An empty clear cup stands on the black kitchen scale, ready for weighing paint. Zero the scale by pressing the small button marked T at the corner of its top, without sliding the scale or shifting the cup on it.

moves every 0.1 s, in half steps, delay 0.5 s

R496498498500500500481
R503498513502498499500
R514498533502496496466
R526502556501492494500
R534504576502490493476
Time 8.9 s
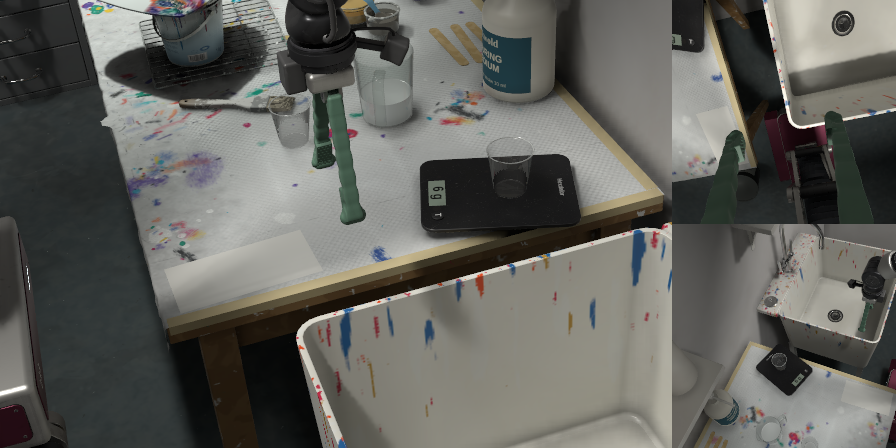C538 R481683501499600500529500404096e415556483

R540508589504488492500
R542510592505488491476
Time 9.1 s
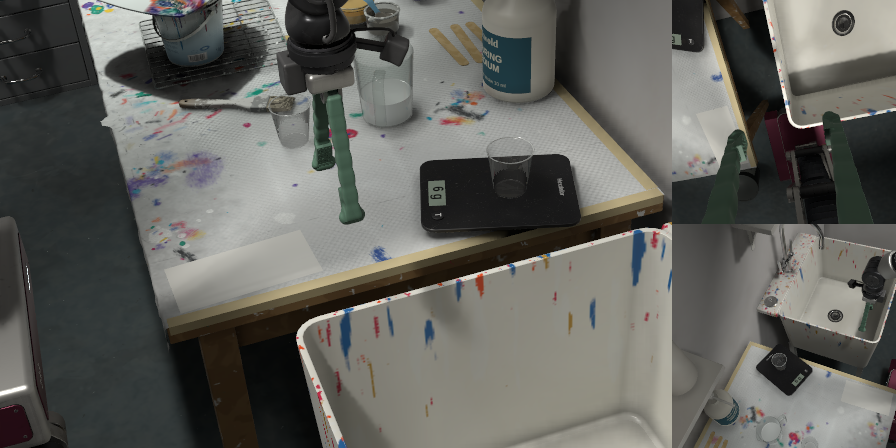C538 R482682502500600500529501404077e415556483

R542518595505488491500
R542524592505490491476
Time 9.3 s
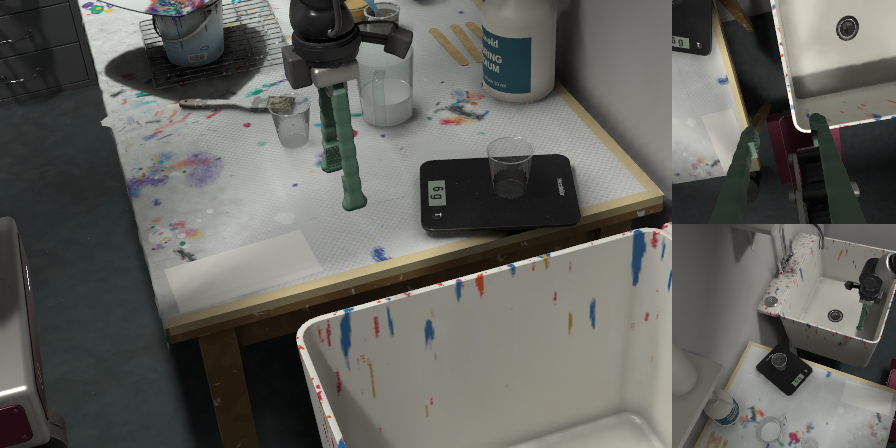C538 R484683508501600501532500405057e416558486

R541532591506490492500
R540540586506488492500
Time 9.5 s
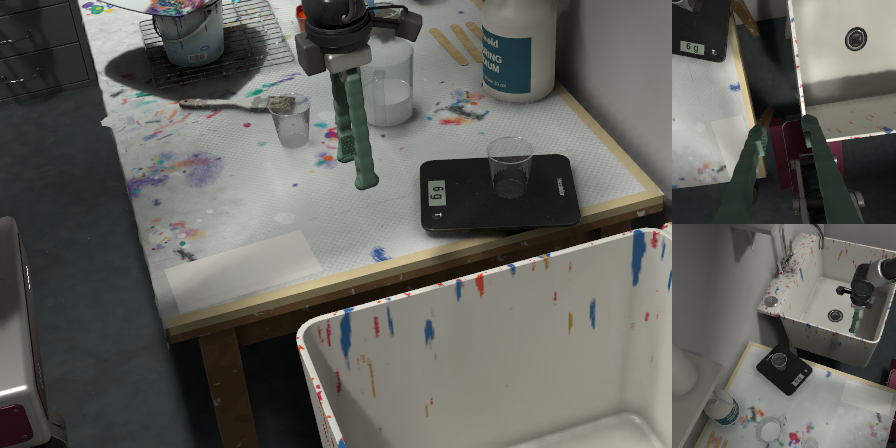C538 R489684518504600502536500407038e418561491

R536550582505488491500
R534560576505490491500
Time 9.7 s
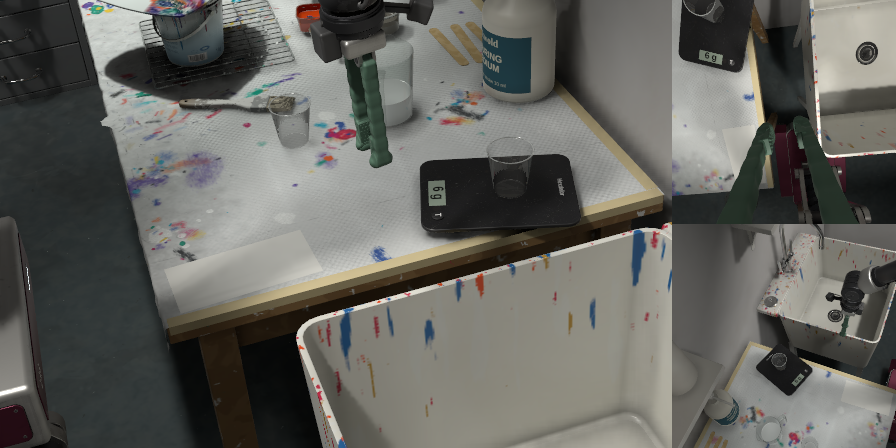C538 R494686528507600503540501408019e421566495

R529572567505490491500
R526584556507488489500
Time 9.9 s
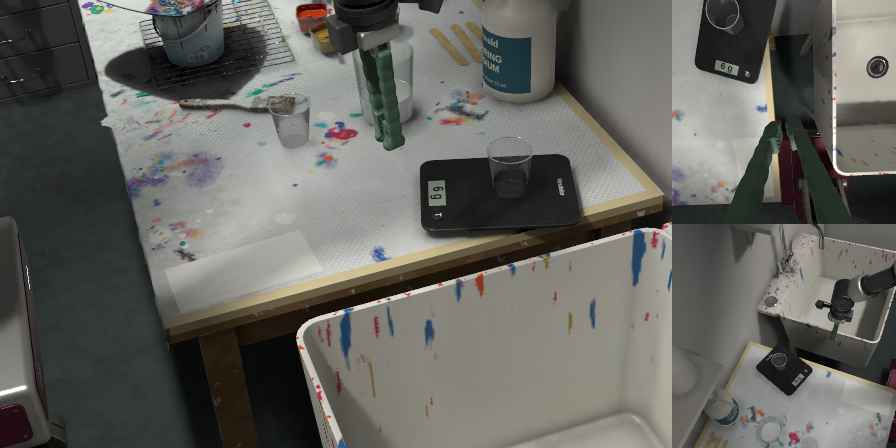C538 R499689538509599505544501410000e425572500

R520590543507488489500
R515596531505488491500
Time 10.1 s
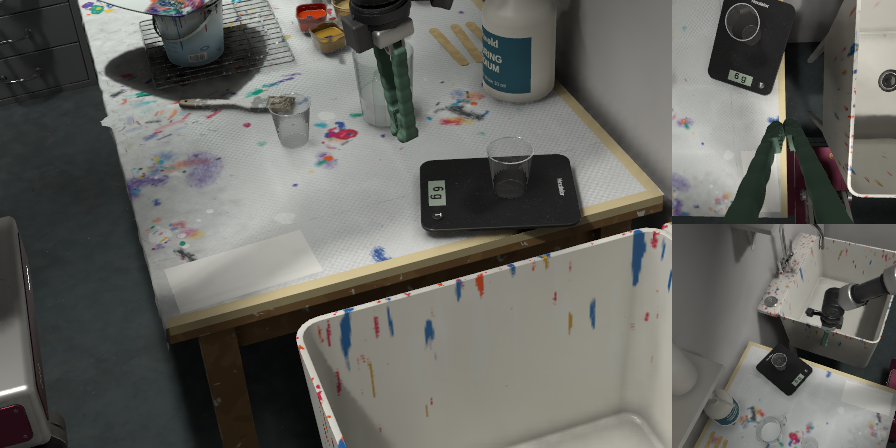C538 R504695547511599507548501412000e428579505

R509592521505490491500
R505576509505492491500
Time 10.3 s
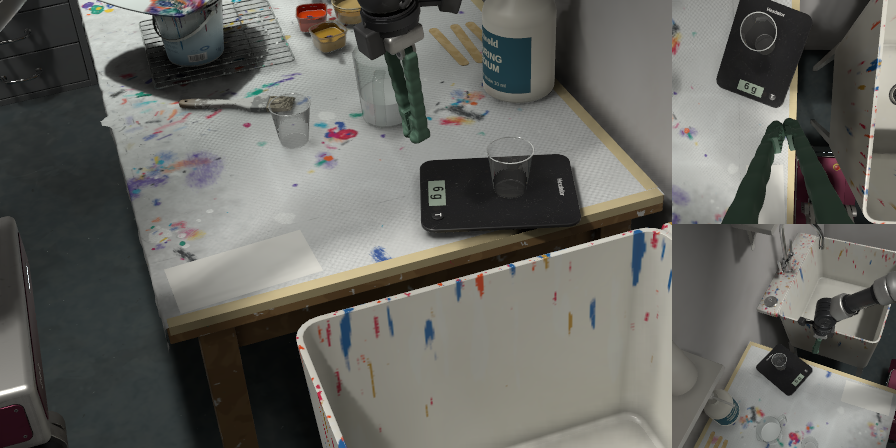C538 R507703555513599509551501414000e432587509

R500554500505494493500
R496536498503496497500
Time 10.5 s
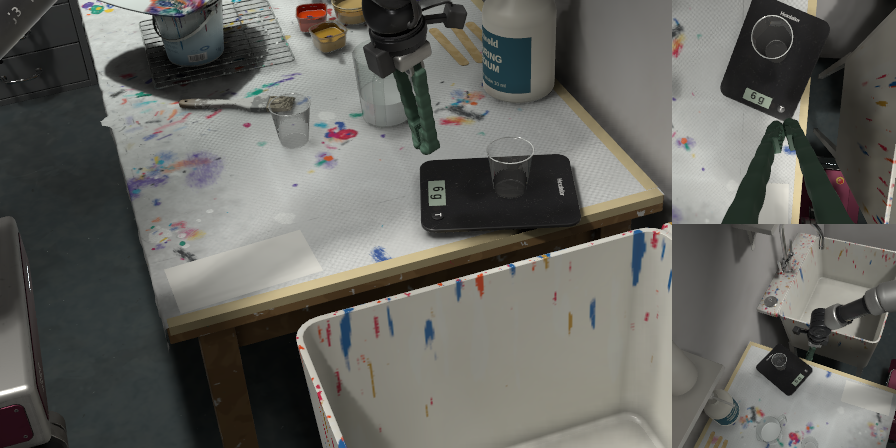C538 R510712560516598511555501416000e434595512

R496520498
hold
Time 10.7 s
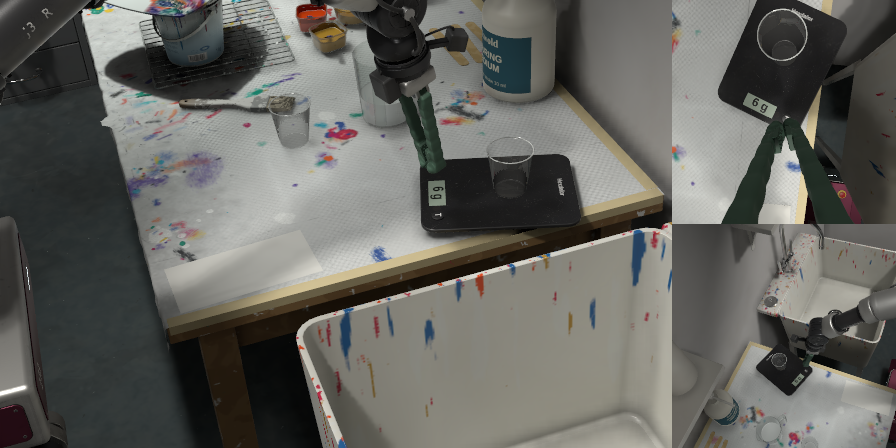C538 R511723563518597513558500419000e437603514

hold
hold
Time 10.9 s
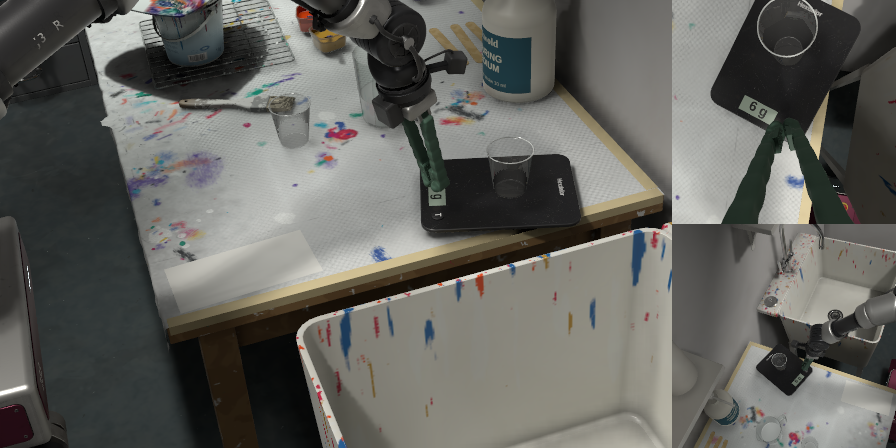C538 R511729563520597515560500420000e439606515

hold
hold
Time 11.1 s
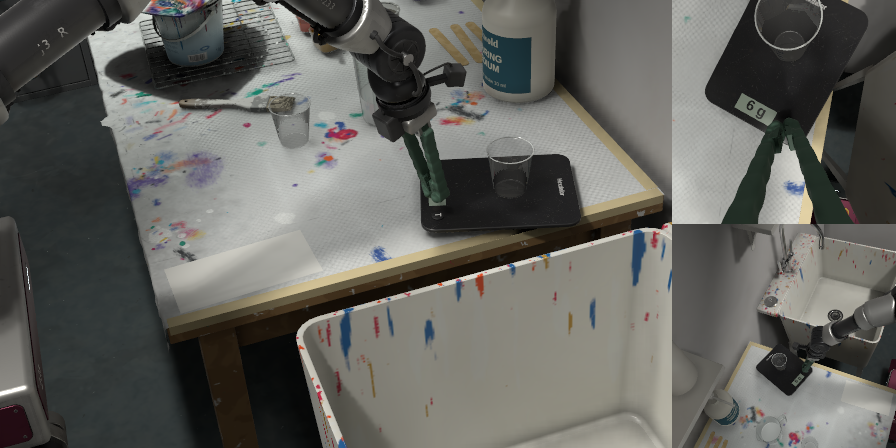C538 R511732563520597516561500421000e440608515

hold
R495496497
